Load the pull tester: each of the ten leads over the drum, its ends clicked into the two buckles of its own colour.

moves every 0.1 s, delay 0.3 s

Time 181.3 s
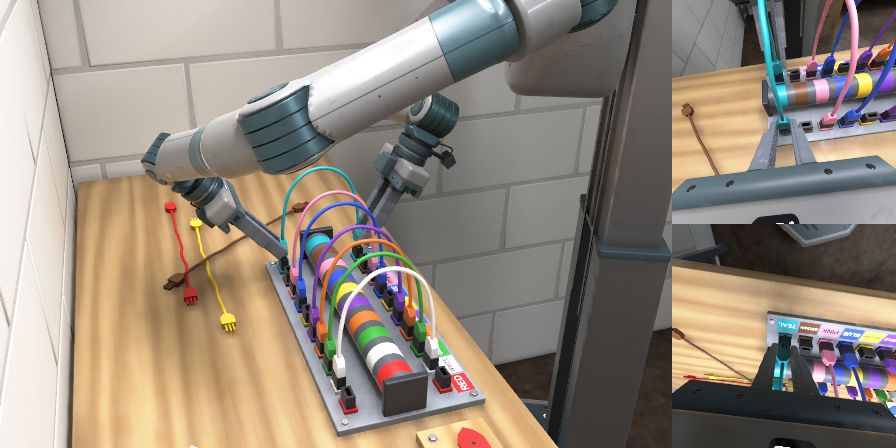C528 R509662542451586485529500404023e521612634 L473661531564575519529500404023e484576462

R502503502 L502503501
R502499502 L502499501
R502498502
L502498501
hold
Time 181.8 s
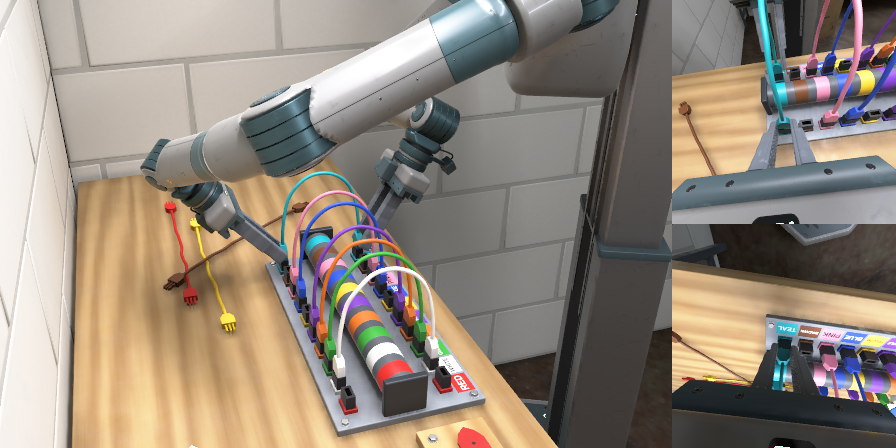C528 R509664542450585484529500404023e521613634 L473663531564574519529499404023e484578463

hold
hold
hold
R502499501500500500500
hold
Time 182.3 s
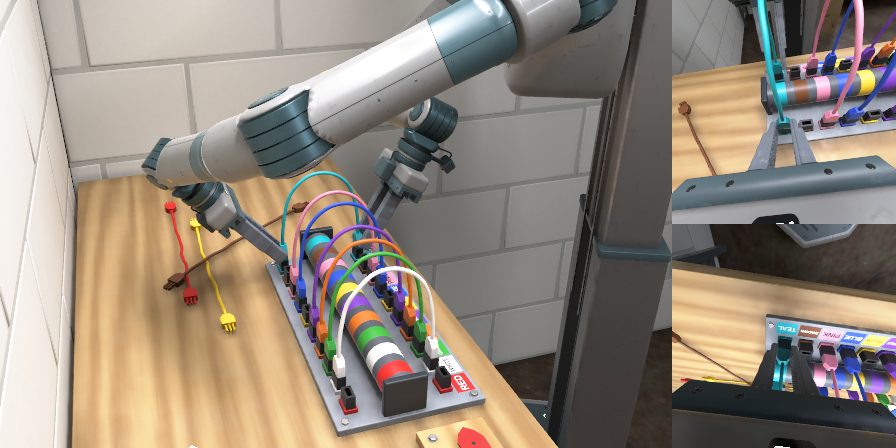C528 R509664542452586485529499404023e521612634 L473663531564575519529500404023e484577462

hold
hold
R501499501
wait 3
R501499501500500500510 L502498501500500500510
R501499501500500500509 L502498501500500500509
hold
hold
R503498501 L499498499
R510491504501500500500 L493492498
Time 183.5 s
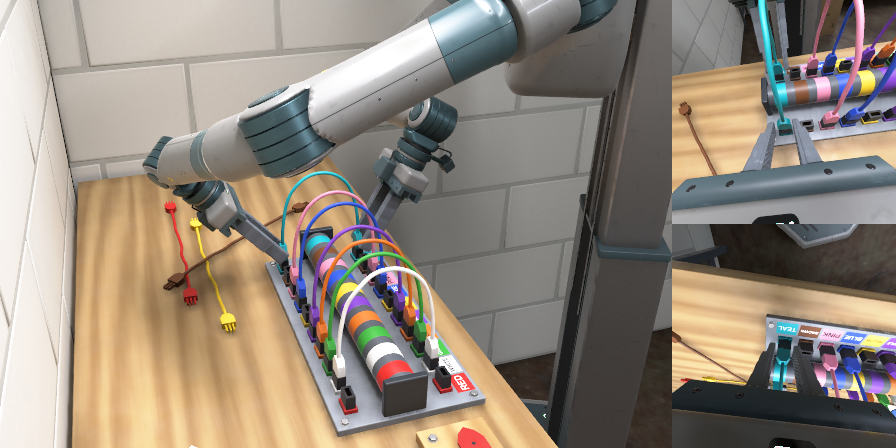C528 R509664543452586485529500404032e521612634 L473662531563575519529500404032e484577462

R520483507 L482485495501499501500
R531473514502499498500 L465475490500498504500
R535471522502496495500e498495509 L451473484498496509500
R524481532505491489500e493483529 L442486478493491519500
R508495540507487483500e488470546 L440503475489485528500
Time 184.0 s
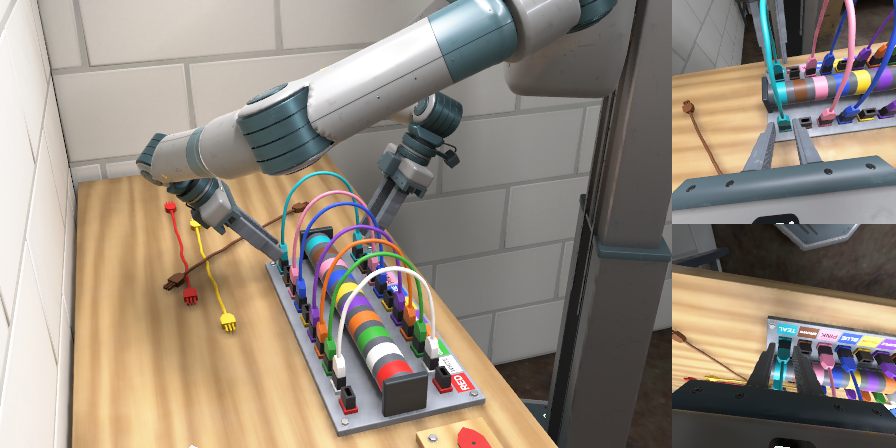C528 R513661544452586485529500404032e521612634 L470660530563575520530500404032e484576462

R493506545509484479500e486459554 L442515475485482533500
R487509546511482477500 L446516477483480535500
R485506545512482477500 L452509482481480536500
R485502543512482478500 L458501488479480535500
R486498540512483479500 L465493495477481534500e489477514
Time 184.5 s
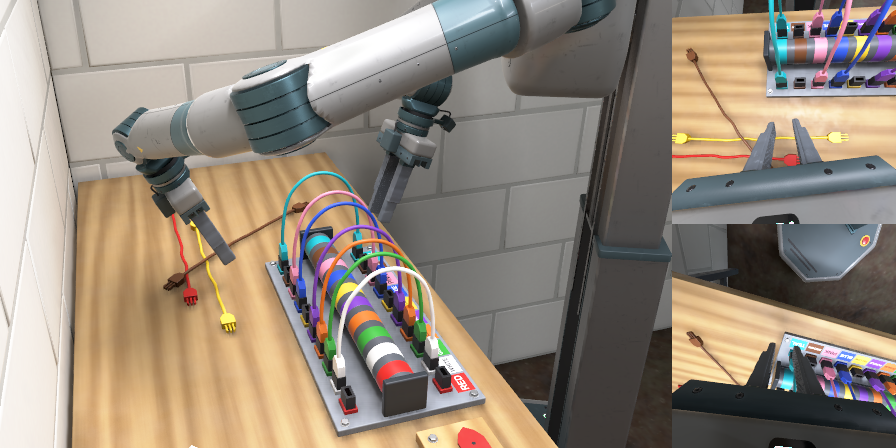C528 R518657557471595488543502410032e518606645 L447658521535592516545499411032e483567457

R488495538513484480500 L470489500475481533500
R489493536514484481500 L475487505473481532500
R490491534515485483500 L479486509471481530500
R491490532515485484500 L484486513469481529500
R492489530516485485500 L488487516468481527500
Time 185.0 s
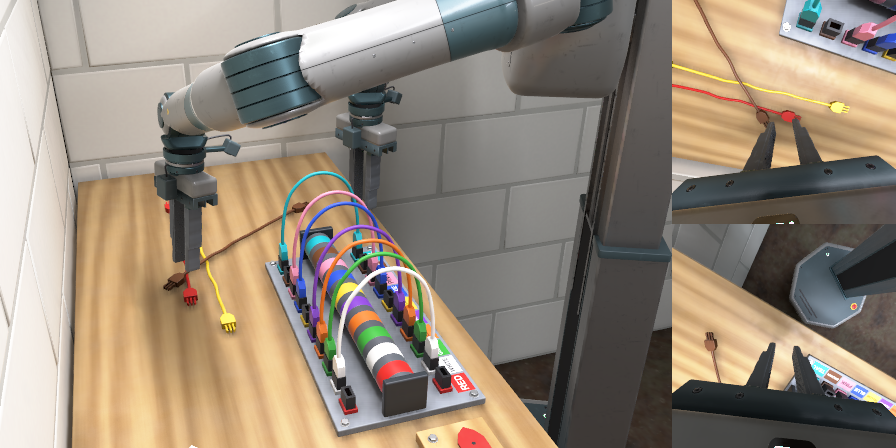C528 R511658574501600502564501423032e512589657 L431659516488599488568499426032e481559456

R493489527515486487500e480472483 L491492516469483524500
R494490523513489489500e480470482 L494499515473485519500
R497493515509493493500e485476487 L498511510481490512500
L501519505
R501498502 L503519501
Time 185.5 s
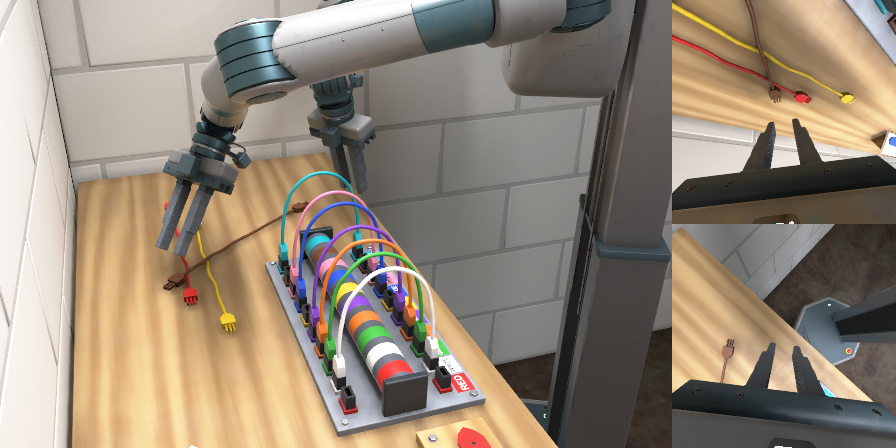C528 R507654586519595525579500439032e505579653 L424655521465575444584500446032e474561486

L502513500
L502507500
hold
hold
hold
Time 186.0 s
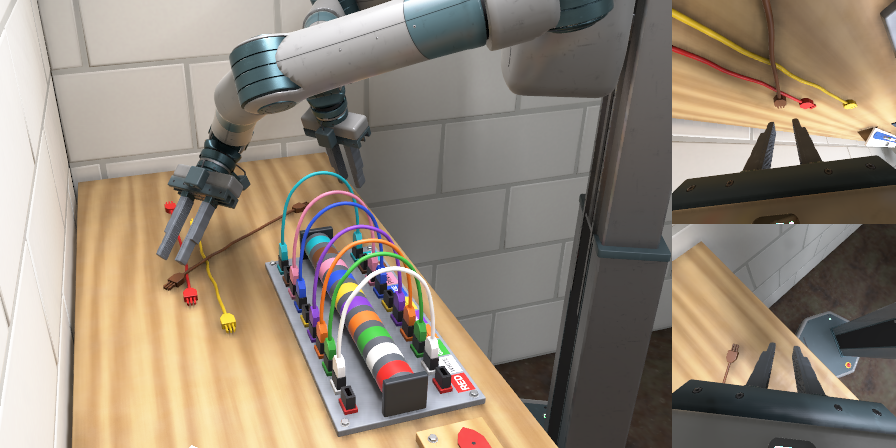C528 R507653589522592531582500442032e501573650 L424661523463565433588500452032e476570503

hold
hold
hold
L501499499
R501499499 L501499498
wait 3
L501500500
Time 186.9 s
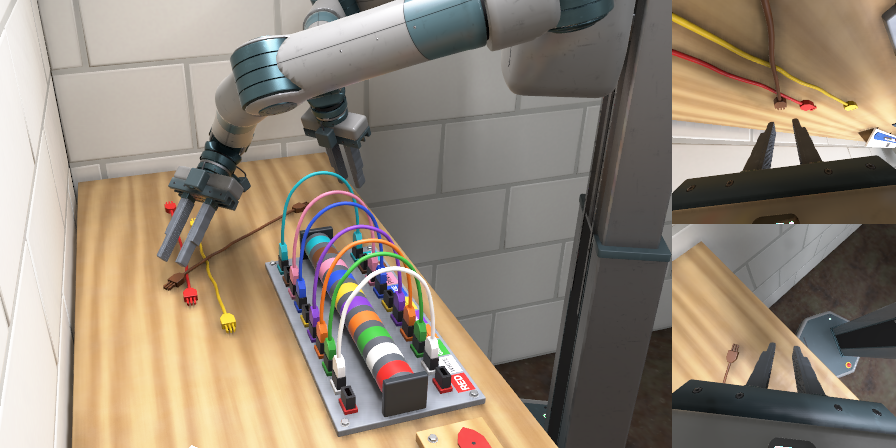C528 R507653589522592531582500442032e501573650 L424662523463565433588500452032e476571503

L501506501502502500500
L500514501503504499500
L500520500503504498500
L500522500502503499500
L500517500
L501511501
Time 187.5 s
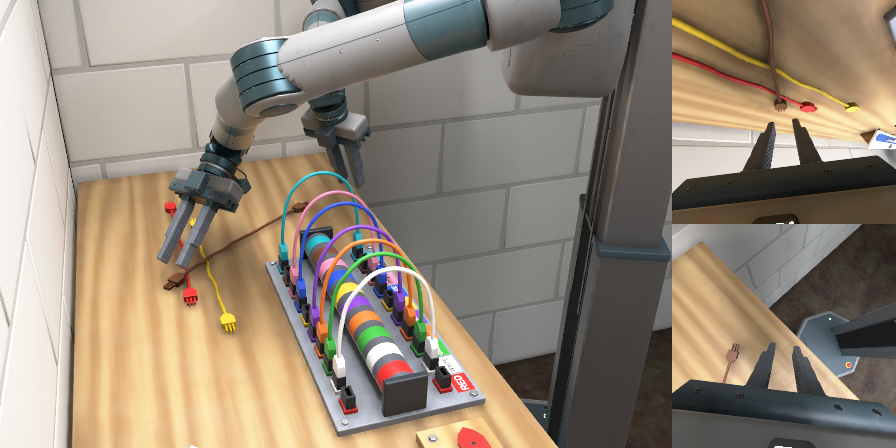C528 R506653589522592531582500442032e501573650 L424664523463566435587500451032e476571502

hold
L502502500
hold
hold
hold
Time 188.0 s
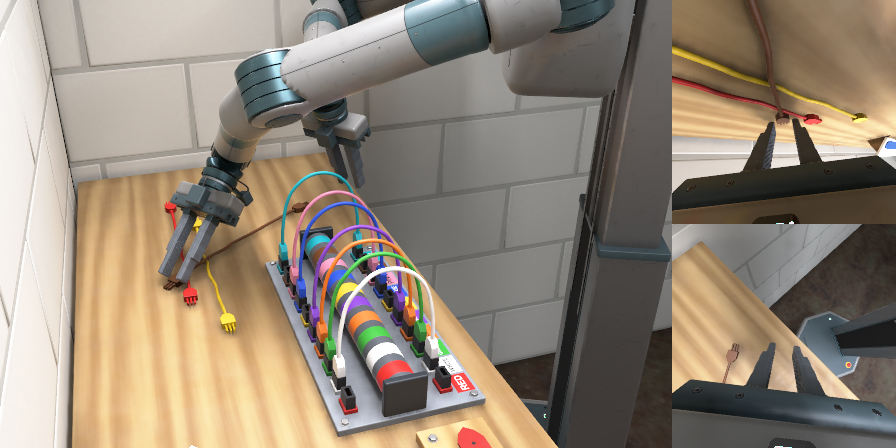C528 R506653589522592531582500442032e501573650 L423670523462567437586500448032e478575502

R500499500 L501499500500500500468
hold
R499498501
R498498501 L501498500501500499500
R497499502501500500500 L501496500505500497500
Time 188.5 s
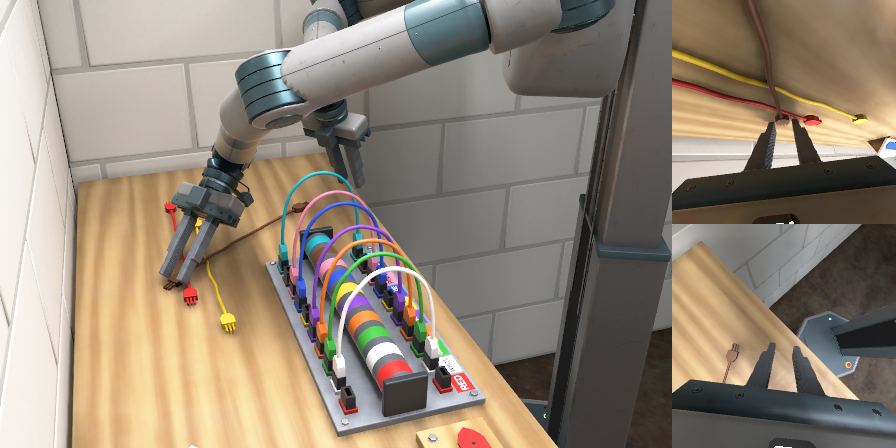C528 R506653589522592531582500442032e501573650 L424671523461567437586500448023e478576502

R495502503502501499500 L501494500510500493500e494486481
R484503508506503496500e494494490 L503492502519500488500e492479463
R471502514509505493500e488483482 L505491505527500482500
R457501520512507491500e485479475 L507491509534500479500
R450502524513507489500e483476467 L508492511536500477500
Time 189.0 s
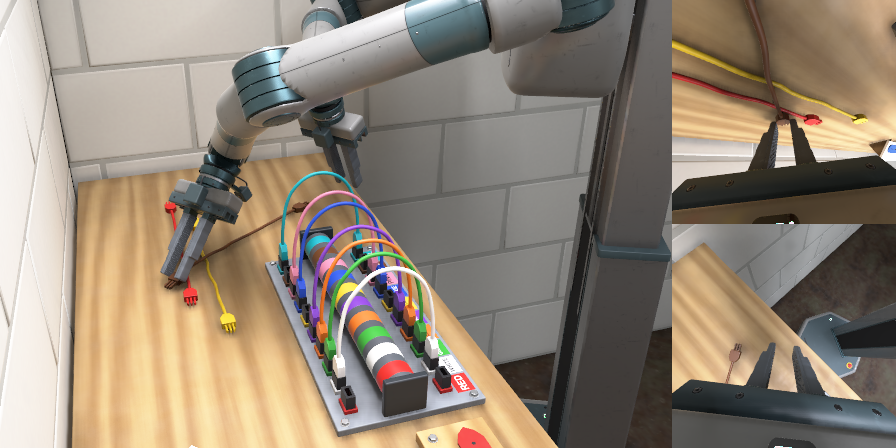C528 R505653590523592532581500442032e501573650 L424670523464572441586500448023e477574500

R450506525513507489500e485487460 L508492513535500479500
R454510525512507490500e489499458 L507492513532500481500
R466516520509505493500 L506493510525500486500
R478520514506503496500 L504495507517500491500
R490518508 L504497505509500495500
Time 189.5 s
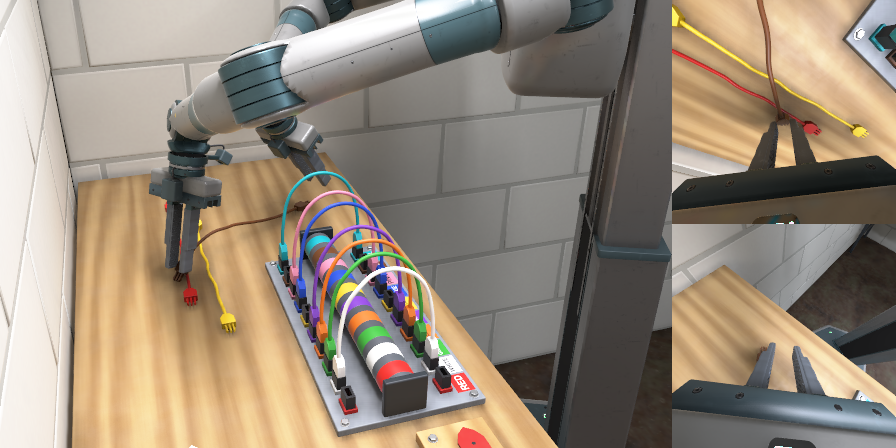C528 R487655597539581544576499434032e496566640 L426667527489597479585499448023e476567478

R497514504502500500500
hold
hold
hold
hold
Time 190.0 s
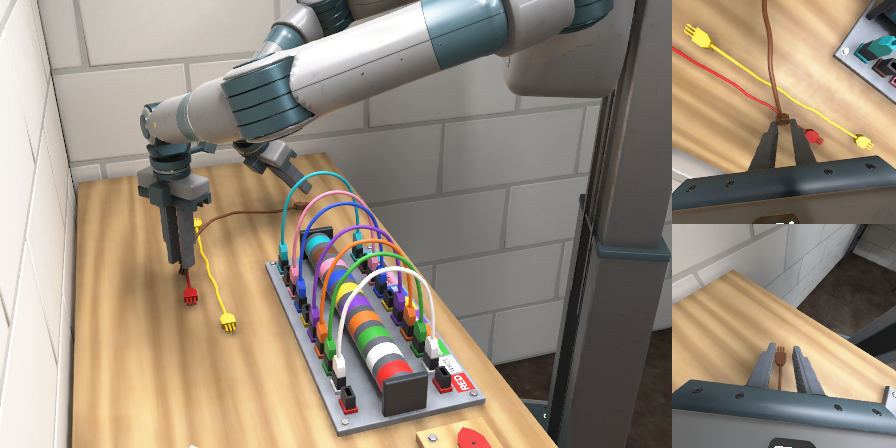C528 R479661602545575548573500431032e495570629 L427666529499600498585500448023e479568469

hold
hold
R501499501
R501499502 L501498502
hold
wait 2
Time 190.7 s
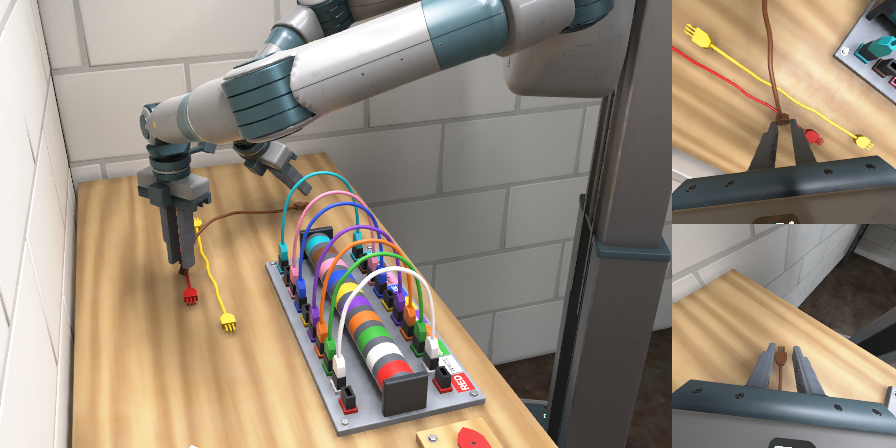C528 R479662602545575548573501432032e495571629 L427666529499600498585500448023e479568469

hold
R503507503499496500500
R503516505499493500500
R503524505500493499500
R502525503
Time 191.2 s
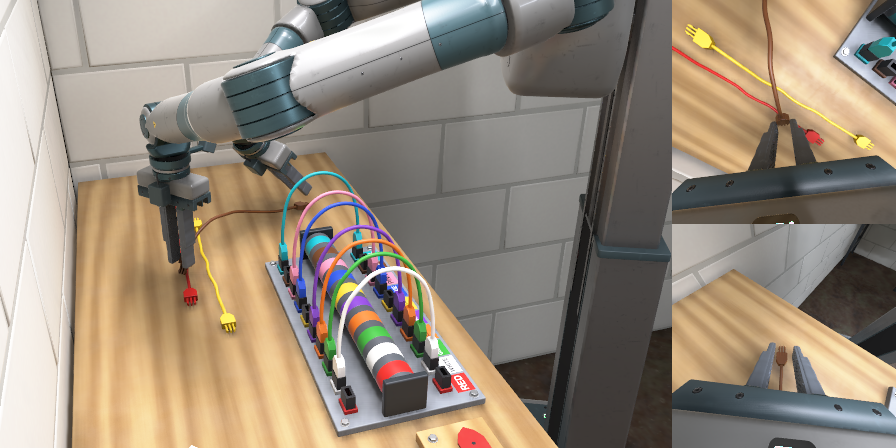C528 R479662602545575548573501432032e495571629 L427666530499600498585500448023e479568469

R502520501500498500500
R502513501
R501506501
R501502501
hold
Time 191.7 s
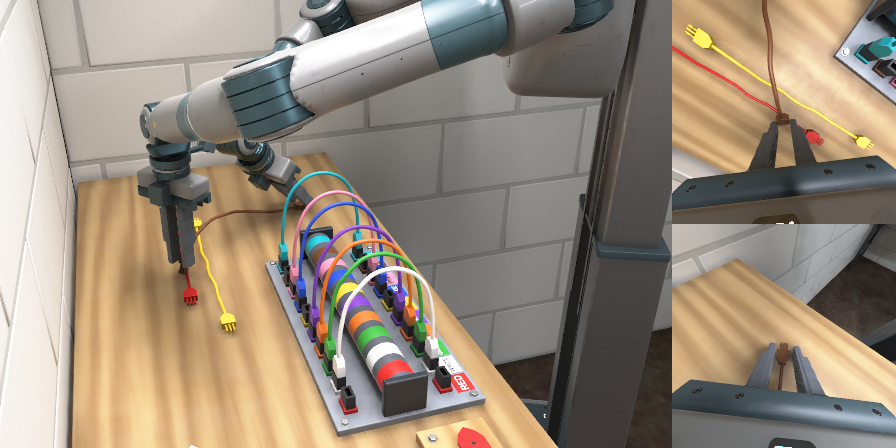C528 R480671603542575551577500437032e496576627 L427666530499600498585500448023e479568469

hold
hold
R501499500500500500468
L501497500
hold
R502497500 L502495500501500500500
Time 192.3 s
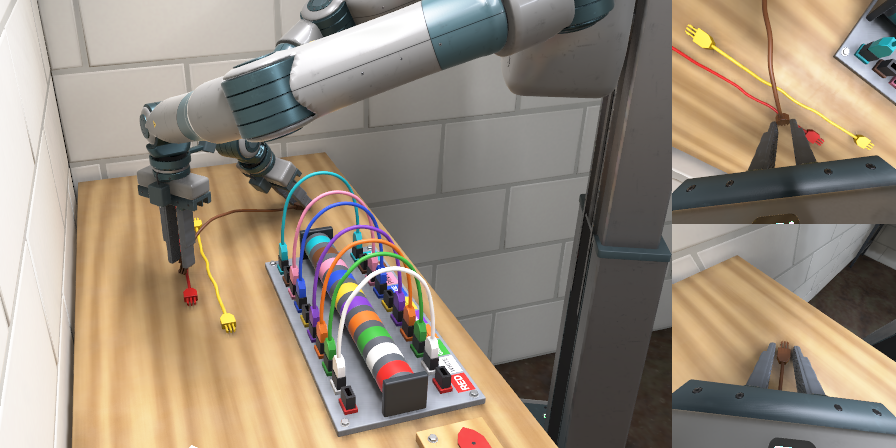C528 R479672603542575551578500437032e497577626 L427666530499600498585500448023e479568469

R504488498498501502500 L504491500502501499500
R508478493496502505500e496481518 L508485500503502498500
R516467482490505510500 L515477499505505496500
R524460471485508514500 L524471499508508494500
R532458460480511519500 L531467498511511492500
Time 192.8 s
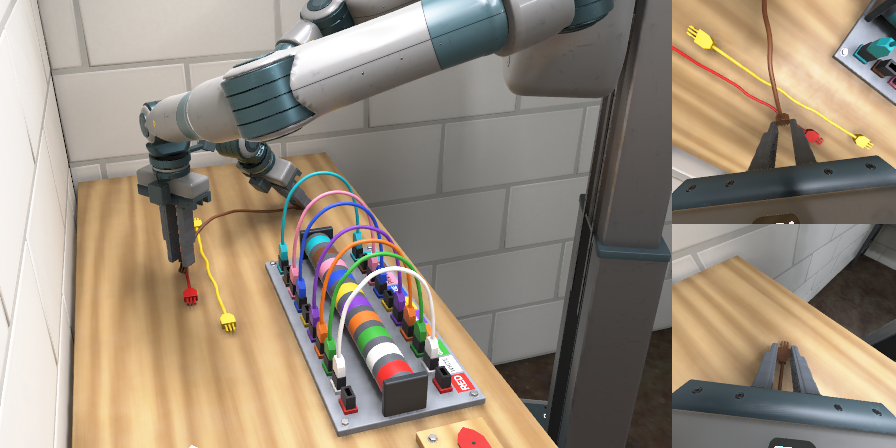C528 R480671603542575551577500437023e497576627 L427665530500600499585500448023e479567468

R538457452477514522500 L536466497513513489500
R542459446475516526500 L540466496515514487500
R544460441474516529500 L543466496515516485500
R544463438474516531500 L543468495515517485500
R541468438475514531500 L540472495514518485500e507498484
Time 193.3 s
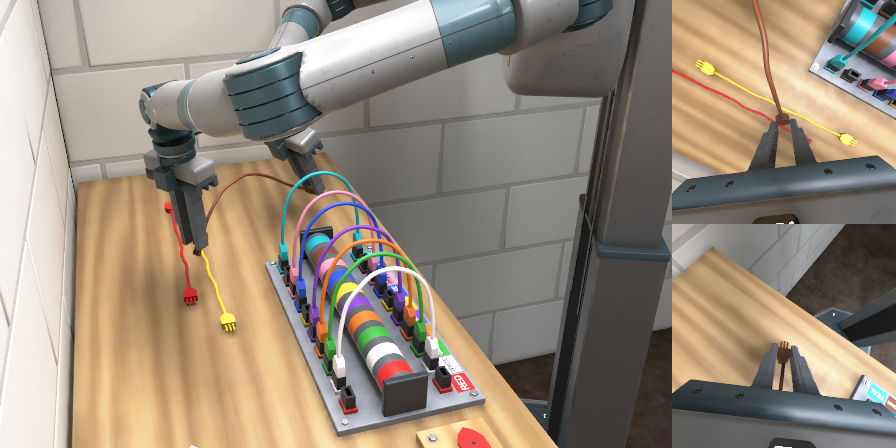C528 R489657591528591531571502429023e497565645 L436655529508599510579500439023e481563457

R535475444478512528500 L535478495512517486500
R527482453483510523500 L527485496509514488500
R518488465488508517500 L519491498506511491500
R511493477492506511500 L512495499503508494500
R506496487495503507500 L507497499
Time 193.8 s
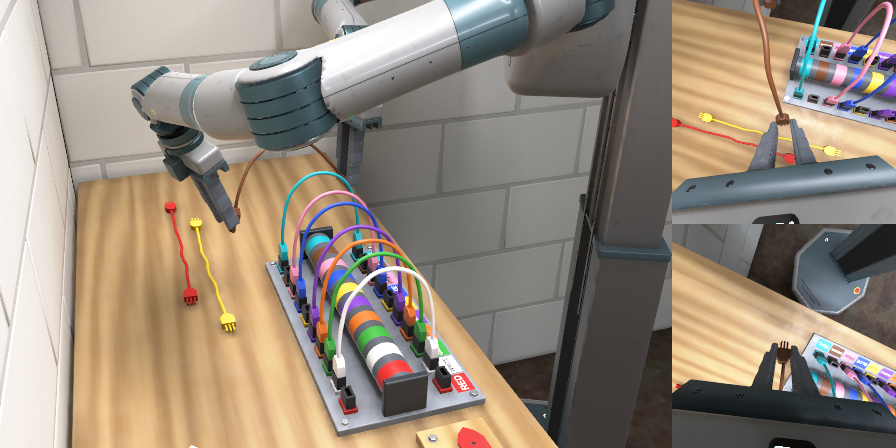C528 R505644568489599496554502416023e500566654 L452643527530592525563500422023e486562447

hold
hold
hold
hold
hold
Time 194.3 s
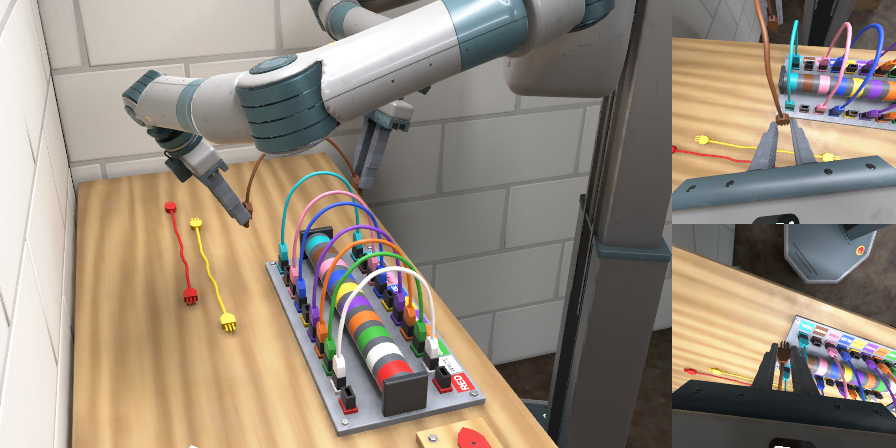C528 R509641558472595486547500412023e500573647 L457641526541588526554500416023e486563447

B493501500
B480504500
B469506499
B468506499
B478503500
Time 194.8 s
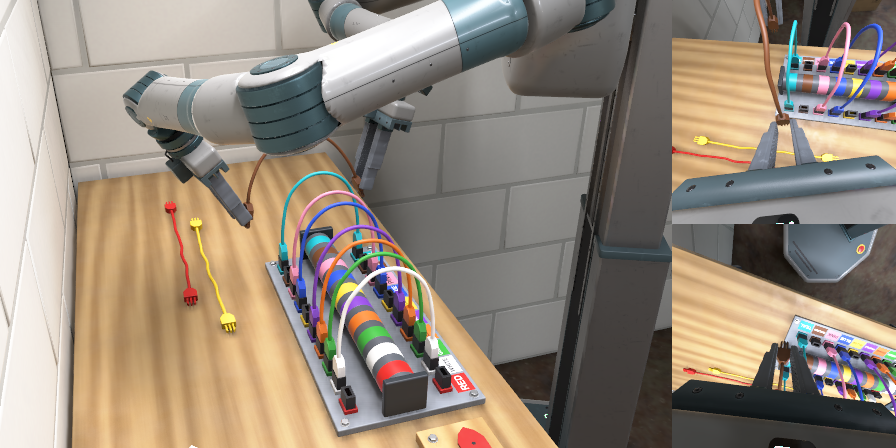C528 R510641558473595485547500412023e501573647 L458641526541587526554499416023e487563447

hold
hold
hold
hold
hold
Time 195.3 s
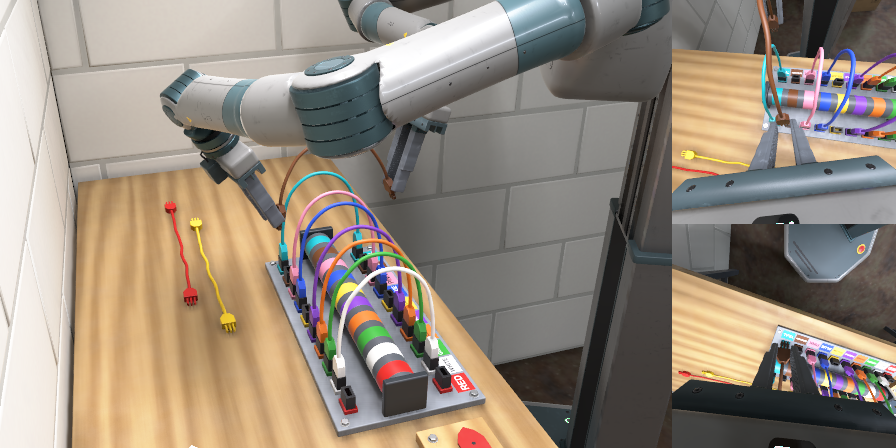C528 R524640553471595486547501412023e513573643 L471640521540588526554500416023e498563443

hold
hold
hold
hold
hold
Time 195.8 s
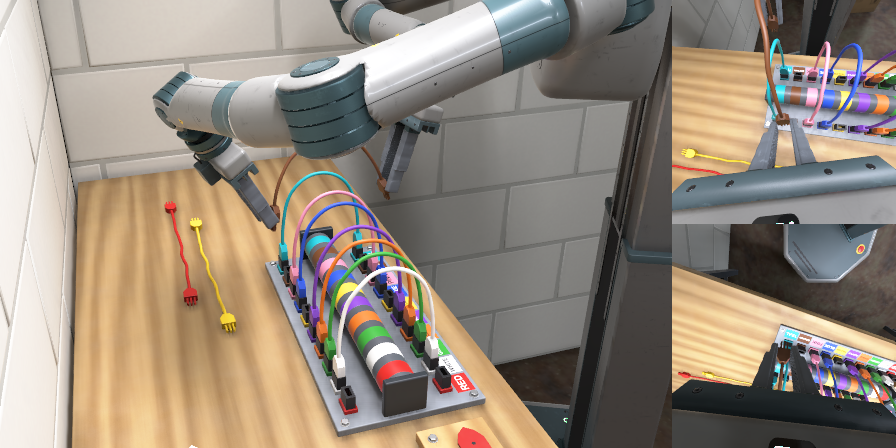C528 R522640554472595485547500412023e512573643 L469640522541588526554500416023e498563443

hold
hold
hold
hold
hold
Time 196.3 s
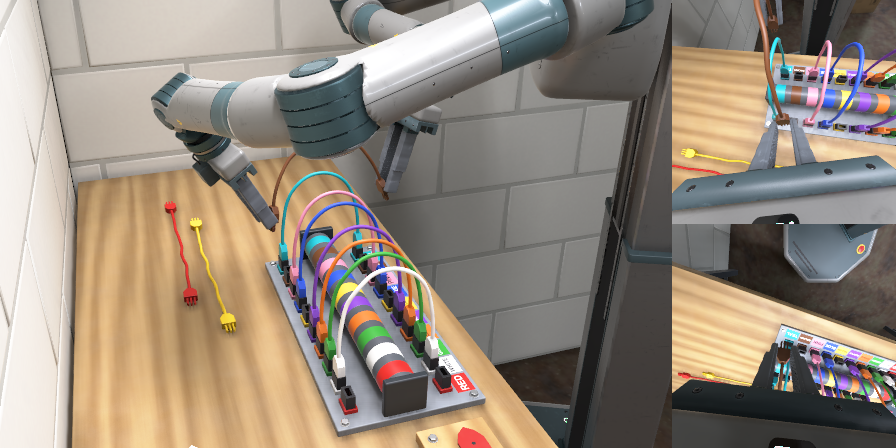C528 R521641554472595485547500412023e512573643 L469641522541588525554499416023e498563444

hold
R503500490498503505500 L505499500501504498500
R504501477495506511500 L508500497503509495500
R503506454492512521500 L508506492505518490500
R498512439489516528500e507553420 L506514489506523487500
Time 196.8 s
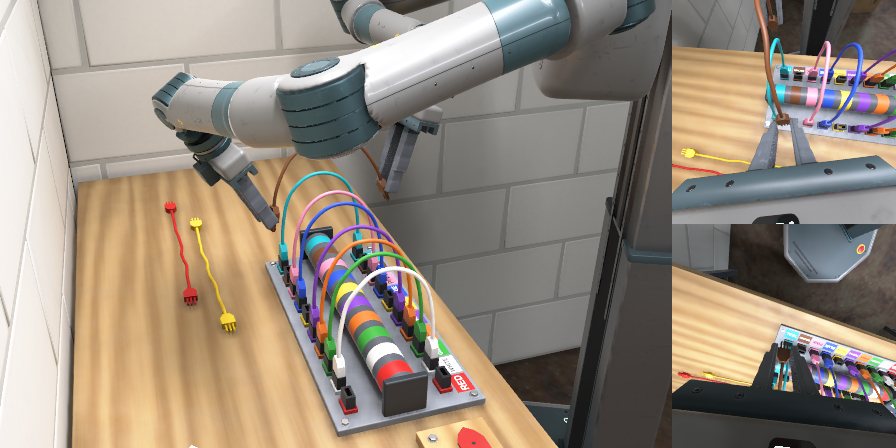C528 R522641554472595485547500412023e512573643 L469641522541588526554499416023e498563444

R484520443490515525500e509545433 L509524493505520489500
R471526460e508526463 L513531499503513493500
R471531480496504508500e506513491 L514534504
R479533493498501503500e506509504 L513533506
R490527498 L508526504
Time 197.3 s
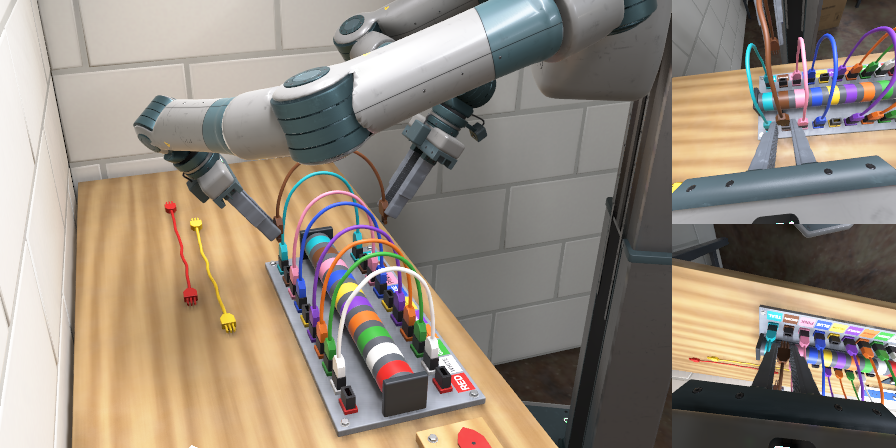C528 R520646536445582483531501405023e514588622 L471646519558579520532500405023e495568452

R496518500 L505517502
L502508500
L501503500
hold
hold
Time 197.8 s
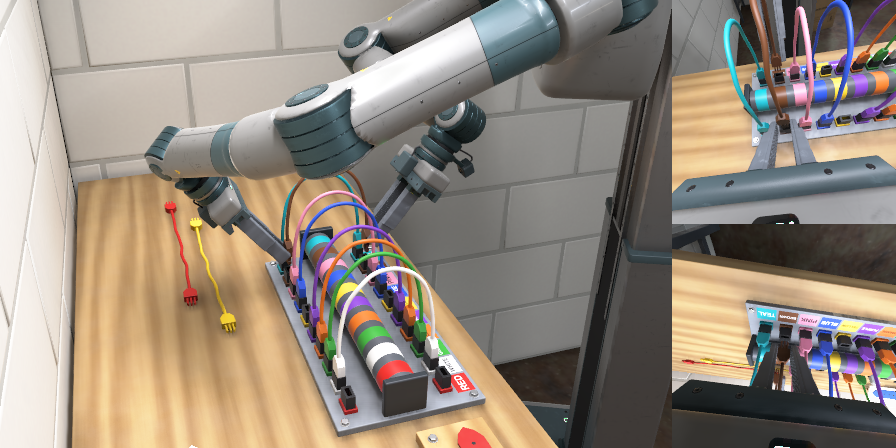C528 R513656532441579482529500404023e516593619 L475657521559578518529500404023e496575456

hold
L502499501
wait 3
R501502501 L501500501499500502500
R500504502500500499500 L501502501499500503500
R500507502 L501505501499500503500
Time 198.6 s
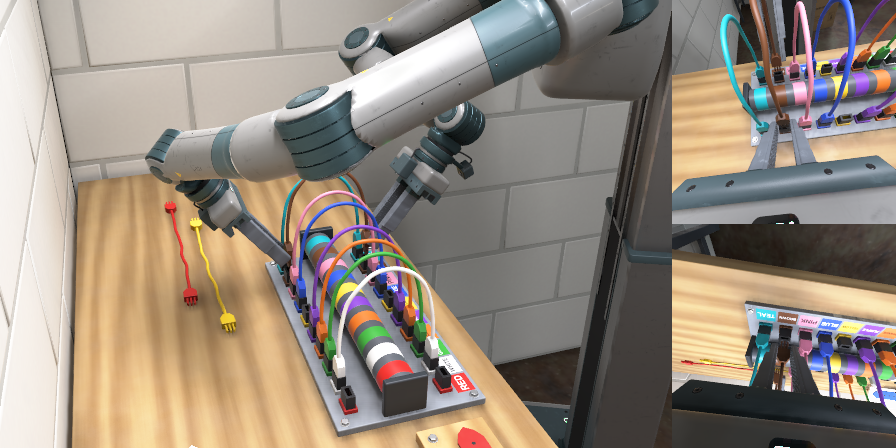C528 R513657532441579482529500404023e517593620 L475658520559579518529500404023e496575456

R500508501 L501507501499500502500
R501508501 L501508501
R501508501 L501508501
hold
L501503500
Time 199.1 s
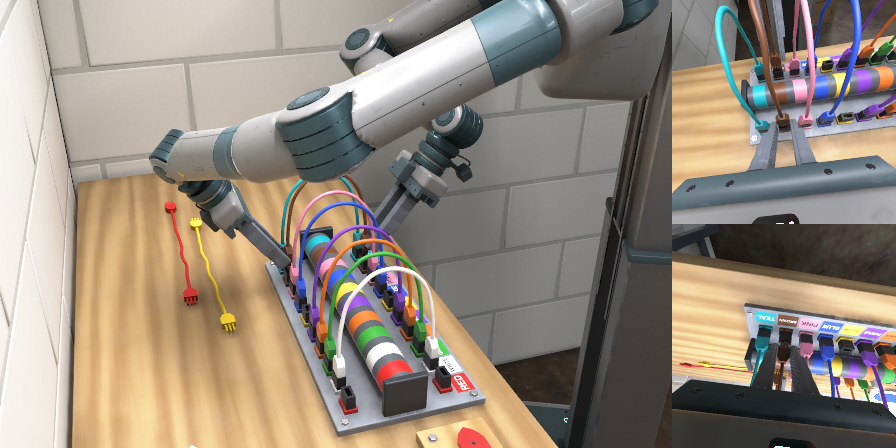C528 R512659532442579482529500404023e517594620 L475660520557580517529500404023e496576456

hold
hold
R501506501 L501505500
R501509501 L501508500
R501513501e501503500 L501512500
R501513501 L501512500
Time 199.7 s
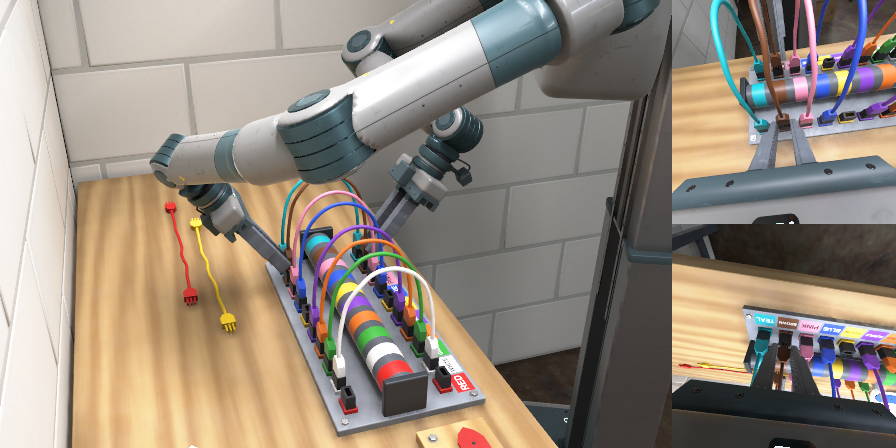C528 R512661532441579482529500404023e518595621 L475661521557580517529500404023e496577457

L501511500
hold
R501503501 L501503500
R501499501 L501499500
L501498500
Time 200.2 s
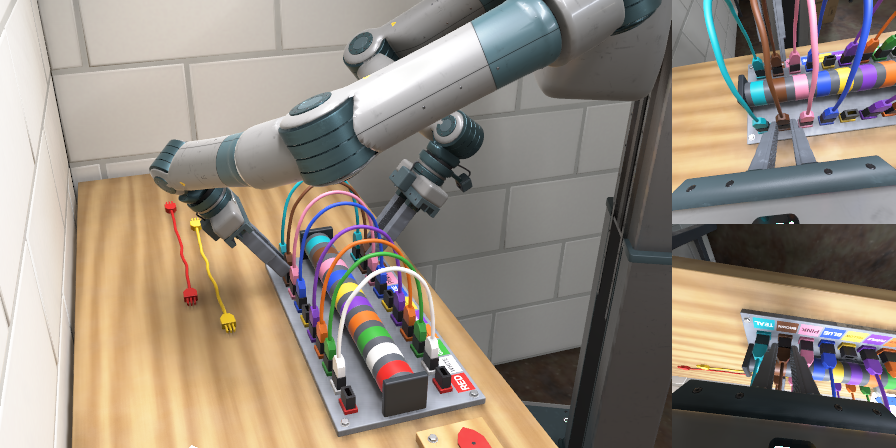C528 R512664532441578482529500404023e518596620 L475664521558580518529500404023e497579458

hold
hold
hold
R501499501500500500510 L501498500499500501510
R501499501500500500509 L501498500499500501509e498496503
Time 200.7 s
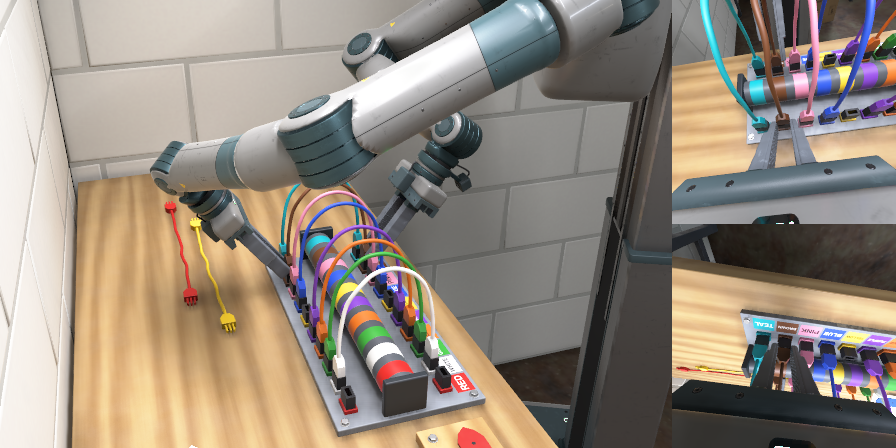C528 R512664532442579482529500404023e518596621 L475664521557580517529500404023e497579458

hold
hold
R506495502 L497495500
R514488504 L489488498
R524478513501498498500 L477478494
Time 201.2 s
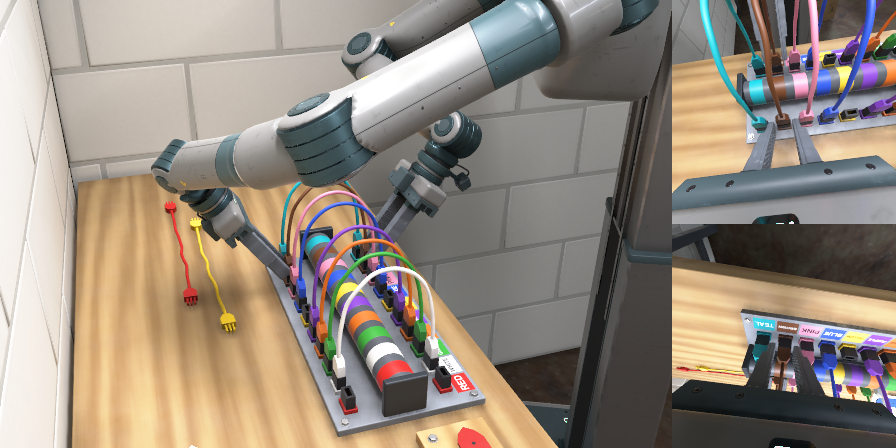C528 R512664532442579482529500404032e518596621 L475664520556581517530499404032e497578457

R533469525502495495500e493485518 L466470492500498502500
R527469545505489489500e488464545 L467472492499495504500
R511477566509482480500e486437576 L477482497498491506500
R493487582513477474500e489412595 L490494501497488508500
R481492589516474470500e496402593 L498501504496486509500
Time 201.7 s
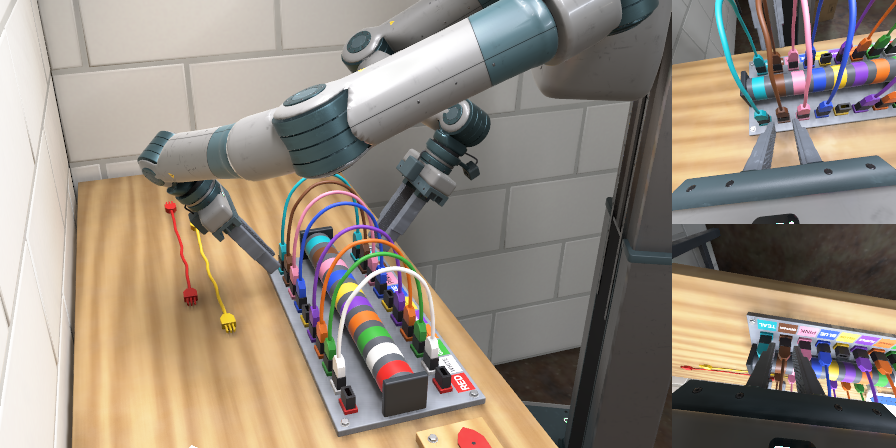C528 R518658535444581481531500405032e518595623 L468659518556581517530500405032e495575459

R475494588518473470500e500402573 L500502505496485510500
R471494582519474472500e501414548 L501501504495484511500
R466494578520475474500e498428522 L500497504494483512500
R461494575522475476500 L498492505492481512500
R455495575525474477500 L496488506491479513500
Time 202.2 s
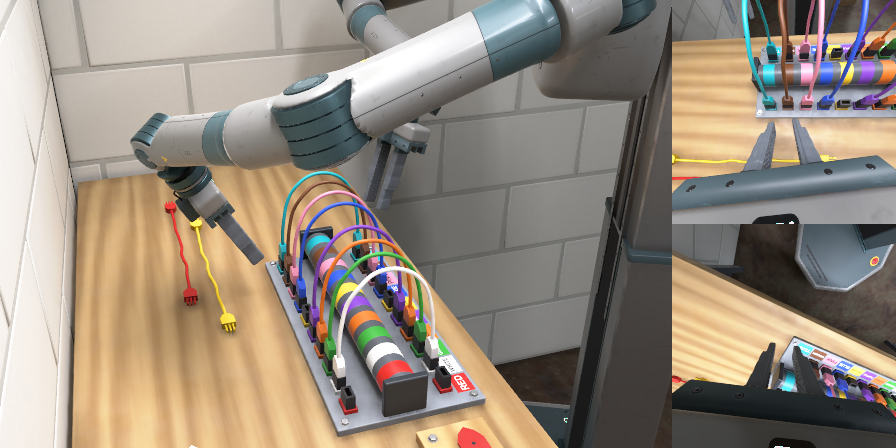C528 R516653566478597487559503419032e514565653 L462656518544587521544499410032e496571452

R450496575528473479500 L493485507489477514500e498480492
R447497572529473481500 L491485507487476515500
R446498567529474484500 L490486507485476514500
R451498556526477488500 L491490507486478512500
R459498544522482492500e488514464 L492493506488482509500
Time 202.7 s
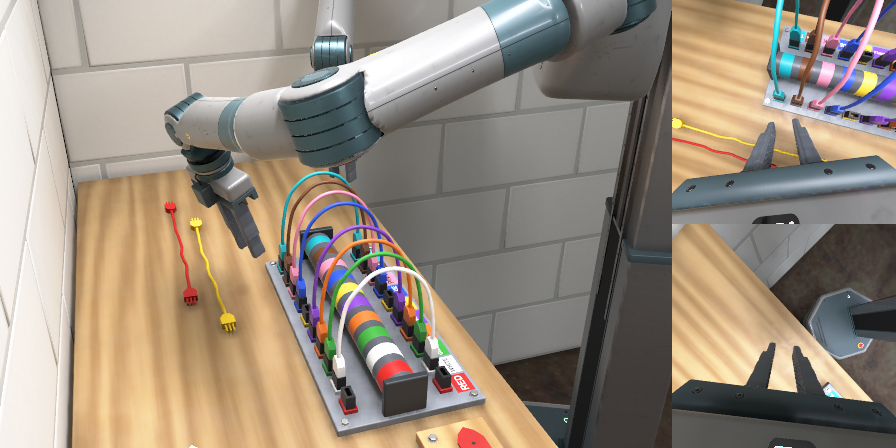C528 R500652596510598517584501446032e511543656 L461653520523595519567499426032e498565444

R470498531516487495500e493518476 L494495504491486507500
R481499519511492498500 L497497502494491504500
R490499511507495500500 L499497502
R496499505 L501498501498498501500
hold
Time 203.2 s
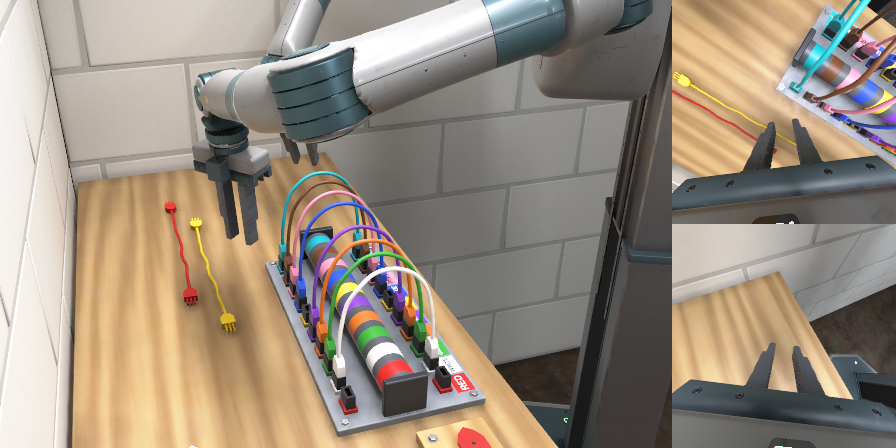C528 R481652617516584552596499473032e506544641 L457650522504600505585500448032e495559447

hold
R501500501500500500500
hold
hold
R501499501
